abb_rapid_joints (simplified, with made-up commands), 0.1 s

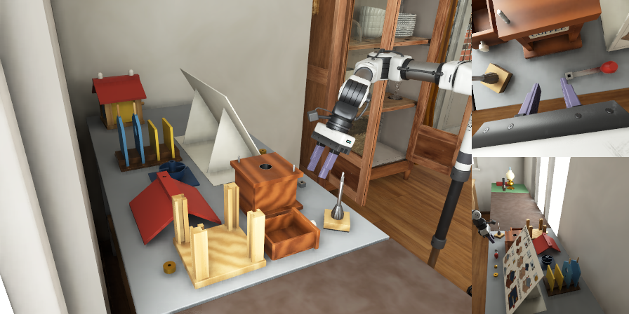R joints 71 89 -93 123 -109 69 42, 730 -41 831, 41 10 -91, 24 -97 0, 40. Torso joints 574. Base. Camera 1152 784 1288, -20 -88 -42, -97 22 0
MoveAbsJ [70.5,89.1,-92.9,123.0,-108.5,69.1,42.2], v10, fine, tool0;
g_MoveTo 39.9;
Set_torso [574.4];
Set_base [0.0,0.0,0.0];

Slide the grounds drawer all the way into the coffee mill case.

MoveAbsJ [69.9,89.6,-92.8,122.9,-108.2,69.3,41.3], v30, fine, tool0;
